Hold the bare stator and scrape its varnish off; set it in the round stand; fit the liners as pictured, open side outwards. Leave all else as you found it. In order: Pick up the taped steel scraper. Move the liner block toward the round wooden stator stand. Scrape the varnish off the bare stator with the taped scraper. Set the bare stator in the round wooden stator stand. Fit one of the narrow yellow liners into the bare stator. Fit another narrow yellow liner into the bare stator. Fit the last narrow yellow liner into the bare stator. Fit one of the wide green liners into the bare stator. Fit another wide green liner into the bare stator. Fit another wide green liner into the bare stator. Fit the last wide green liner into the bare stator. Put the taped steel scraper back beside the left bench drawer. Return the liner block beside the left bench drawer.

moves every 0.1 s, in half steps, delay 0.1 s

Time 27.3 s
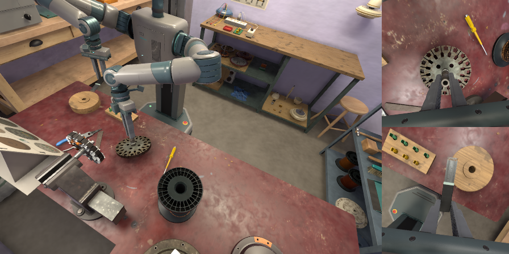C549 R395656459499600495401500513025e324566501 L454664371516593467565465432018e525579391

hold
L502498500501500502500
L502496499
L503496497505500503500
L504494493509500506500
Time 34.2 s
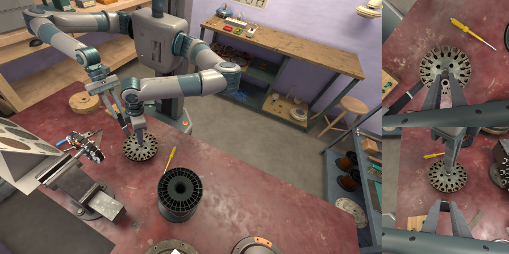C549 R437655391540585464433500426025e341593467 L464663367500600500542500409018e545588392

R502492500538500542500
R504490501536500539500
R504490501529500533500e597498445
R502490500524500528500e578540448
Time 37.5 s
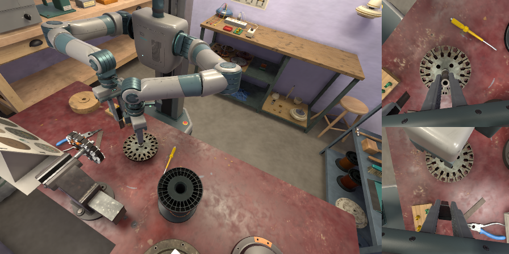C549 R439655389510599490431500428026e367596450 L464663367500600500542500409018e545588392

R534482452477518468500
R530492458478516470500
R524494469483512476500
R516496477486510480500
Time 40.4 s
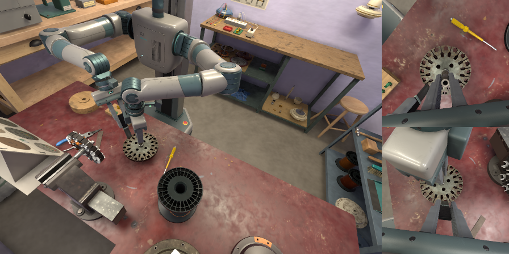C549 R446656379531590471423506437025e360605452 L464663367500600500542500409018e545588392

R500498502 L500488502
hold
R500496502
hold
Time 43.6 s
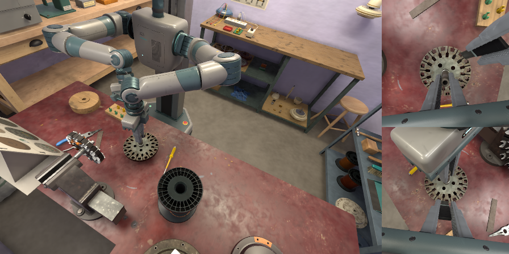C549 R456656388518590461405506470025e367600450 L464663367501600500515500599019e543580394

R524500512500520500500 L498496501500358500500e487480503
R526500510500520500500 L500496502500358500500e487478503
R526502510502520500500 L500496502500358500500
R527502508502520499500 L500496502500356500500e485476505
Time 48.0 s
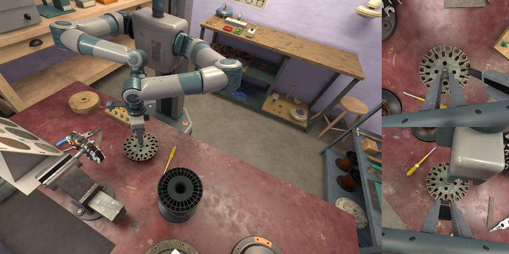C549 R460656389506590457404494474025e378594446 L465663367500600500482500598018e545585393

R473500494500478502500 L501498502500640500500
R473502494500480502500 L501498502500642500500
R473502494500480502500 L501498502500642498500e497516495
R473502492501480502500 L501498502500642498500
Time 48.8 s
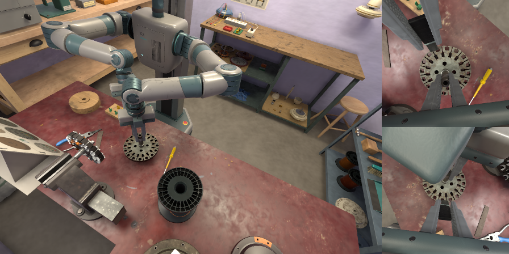C549 R453656386515590460412494453025e367596450 L465663367500600500597500522018e546590392

R479500485500480500500 L501498504500642498500
R479500485500480500500 L501498502500640498500
R479500485500480500500 L501498502500630498500e495512497
R480500487500482502500 L500498502500616500500
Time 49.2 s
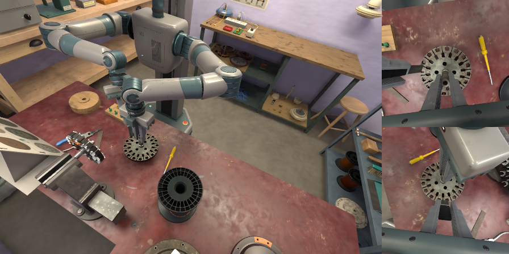C549 R450656384519590462418494443025e363598451 L465663367500600500586500449018e546591392

R486500489500486502500 L501498502500590500500
R491500494 L501498502500564500500
R495500497500496502500 L501498502500536500500
L501498502500518500500
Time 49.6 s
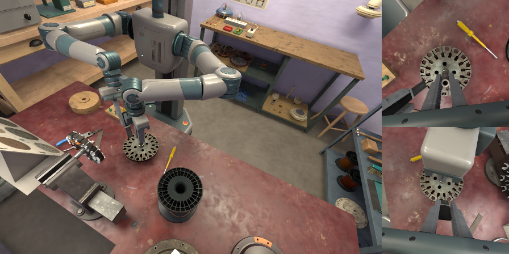C549 R448656382522590463422494437025e362600452 L465663367500600500552500415018e546593391

hold
hold
hold
hold
R494502490509500490500 L498498501
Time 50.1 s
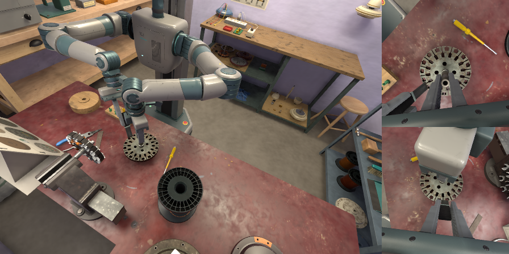C549 R448656382522590464423494437025e361600452 L465663367500600500548500412018e547593391

R492500482517500481500 L498498501500498500500
R492502482517502479500 L496498501500490500500
R498500491509504486500 L496498501500476500500e496496499
R503500505503508495500 L498498501500450500500
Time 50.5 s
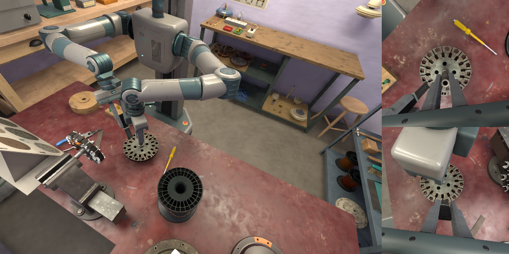C549 R446656379530591470423505437025e361603452 L465663366501600500550500413018e546593391

R509498514500512498500 L499498504500422500500
R512500519500516500500 L500498502500394500500e494496499
R512500519500518500500 L500498502500376500500e498490501
R513500522502520500500 L500498502500366500500
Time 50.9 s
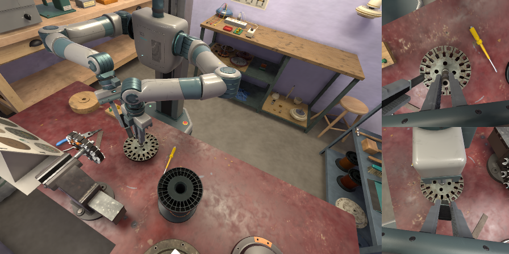C549 R448656381529590468419506442025e360603452 L465663367500600500581500441018e546592391

R515500522502520500500 L500498502498362500500
R518500521502522499500 L500496500500360500500e496490501
R520500519500520498500 L500496500500360500500
R520500519500520498500 L498496500500360500500e494488501
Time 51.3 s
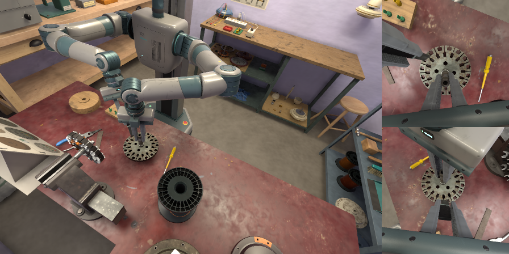C549 R450656383525590465413506452025e361601452 L465663367500600500599500511018e546590392

R522500520502520500500 L498496501498360500500
R523500518502520500500 L498496501498360500500e494486501
R523500518502522500500 L498496500498358500500e494488501
R523500516500522500500 L500496500498358501500e492488500
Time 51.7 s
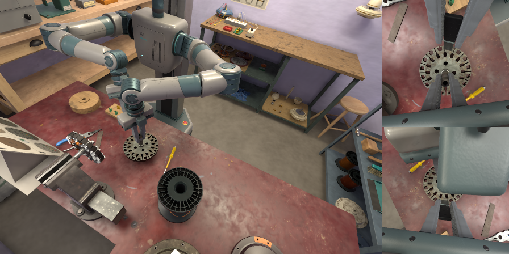C549 R453656386521590463408506462025e364599451 L465663367501600500564499577018e545588392

R524500514500520500500 L500496500498358501500e495484503
R524500514500520498500 L500496500498360501500
R524500512502520499500 L500496500500360500500e493484503
R524500512500520498500 L500496500500360500500
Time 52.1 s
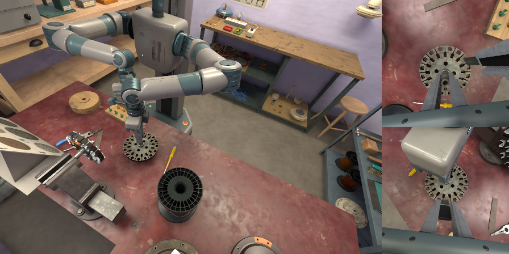C549 R457656388517590460404506473025e368597449 L465663367500600500493500600018e545586392

R526500510502520499500 L498496500500360500500e490488500
R524500510500520500500 L498496501498360500500e491484502
R527502508500520500500 L498496501500358500500
R525502508500520500500 L500496502500358500500e491484502
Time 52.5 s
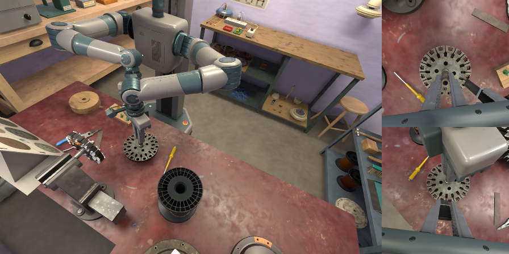C549 R461656389512590459402506483025e373596448 L465663366500600500426500567018e544583393

R525500506502522499500 L500496502500358500500e491484502
R528500504502520499500 L500496502500360500500e489478504
R526500502500520498500 L498496501498360500500
R526500502500520500500 L500496502498360500500
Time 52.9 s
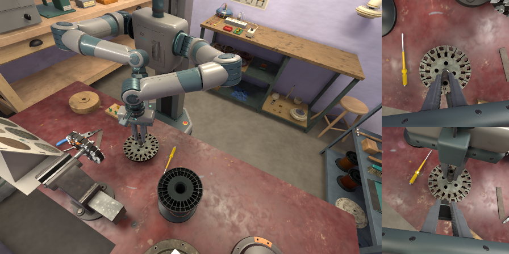C549 R465656389508591458400506495025e379594446 L465663366500600500400500497018e544580394

R527500500500520500500 L500496502498360500500e489482504
R527500498500520498500 L500496502500358500500
R526500496500520498500 L500496502500360500500e487480503
R523500497500520498500 L498496501500370500500
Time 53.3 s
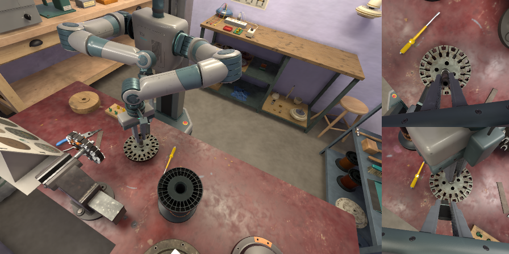C549 R469656389503591458400506506025e386594444 L465663366500600500430500429019e543577395

R521500497500518500500 L497496503500384500500e487480503
R515500497500514500500 L499496504500410500500
R511500498 L500496502500436500500
R506500499500504498500 L500496502502462500500
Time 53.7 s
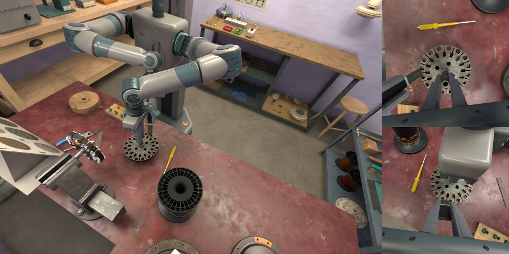C549 R472656388498591458401505516025e392593443 L465663366500600499482499402018e542574395

hold
hold
hold
L500496502500498498500
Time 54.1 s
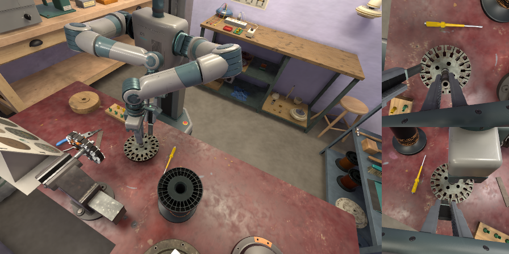C549 R472656388497591458402505517025e394592443 L465663366500600500493500400018e542573396

hold
hold
R506500493497500505500 L503496503
R508498485495500513500 L508498502
R507500477491500521500
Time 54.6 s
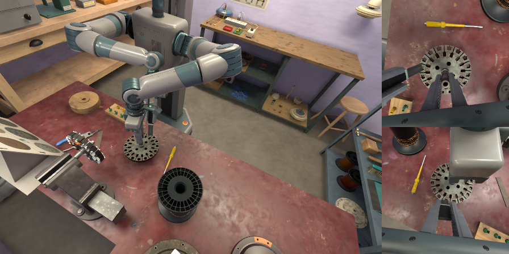C549 R473656388496590457402504517025e394592443 L465663366500600500493500400018e542573396

R506502475491498522500 L508498502
R503502480
R498504489494498509500 L501498502501500496500
R497502497497498503500 L501496502501510496500
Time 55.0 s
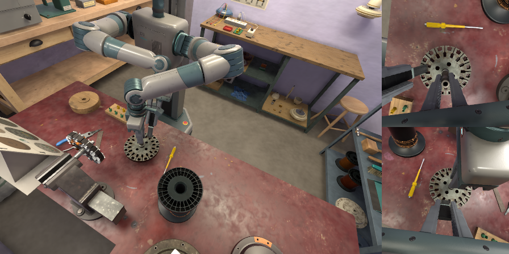C549 R474656384487588454402494517025e402590442 L466663366499600500494500400018e543573396

R494502501500496502500 L501496502501524496500
R491502504500492502500 L500496502500552498500
R486502507502490500500 L500496502500578498500e496516493
R483500510502484500500 L500496502500604498500
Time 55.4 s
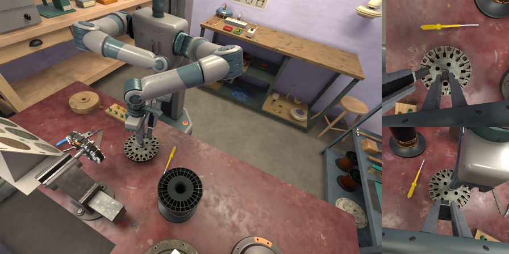C549 R473657384488587452401494514025e402590443 L466663366499600500479500402018e543574396

R481500512502482500500 L500496502500622498500e498522491
R479500510502480500500 L500496500500632498500e500524492
R479500510502480500500 L498496500500638500500e500524492
R479500510502480500500 L498496501500638500500e500524492
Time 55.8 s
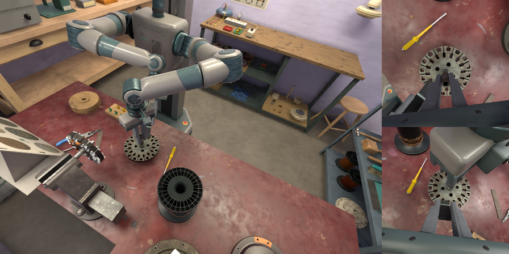C549 R471657385492587451400494505025e396590443 L466663366500600500424500435018e544577395

R477500509502480500500 L499496504500640500500e499520494
R477500509502480500500 L497496503500640500500
R478500507502478500500 L499496504500640500500
R476500505502478500500 L500496502500640498500e496520493
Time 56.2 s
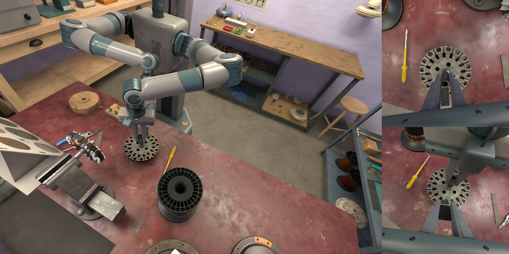C549 R467657386498587451400494494025e389590444 L465663366500600500400500506018e545580394

R476500505501478502500 L500496502500640500500
R477500503500480502500 L500498502500640500500e497518493
R477500503500480502500 L500498502500640500500
R477500501500480500500 L500498502500640500500e497520493
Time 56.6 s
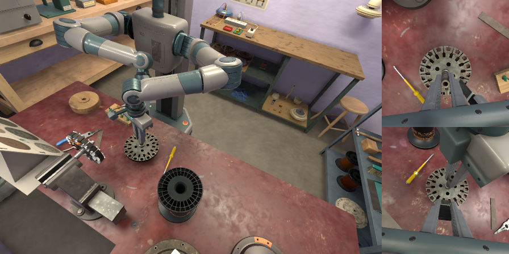C549 R464657386503587451402493482025e383591446 L465663366500600501432500573018e545583393

R477500501502480500500 L499498504500640500500e499518496
R478500499502480500500 L499498504500640502500
R478500497502480500500 L499496504500640500500e501518496
R476500496502480500500 L501496504500640500500e501518496
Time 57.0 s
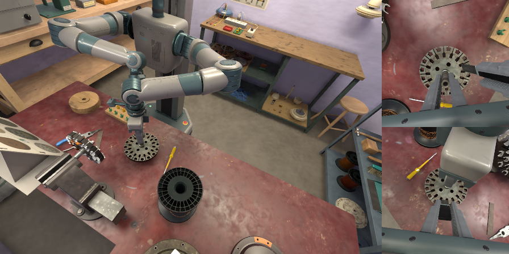C549 R461657386509587452404494471025e376592447 L465663366500600500501500600018e545586393

R477500495500480500500 L501496504500640500500e499516496
R477500495500480502500 L501496504502640500500e499516496
R479500493500478502500 L501496502500640500500
R479500493501478502500 L501496502500640500500e495516495
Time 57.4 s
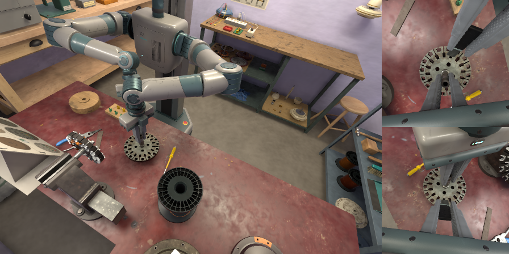C549 R457657385514587453408494461025e370593449 L465663367500600500570500572018e546588392

R477500493500480500500 L501496502500640500500e495516495
R479500493502480500500 L501496502500640498500e499510498
R479500491500480500500 L501496502500640500500
R482500490500480502500 L501498502500640500500e497512497
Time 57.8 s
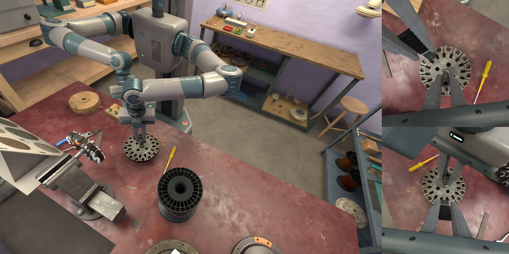C549 R454657383519587455413494451025e366594451 L466663367500600500600500503018e547590392

R482500490500480502500 L501498502500638500500
R482500488500482502500 L501498502500630500500e499510498
R484500488501484502500 L501498502500616500500
R488500491502486500500 L501498502500590500500
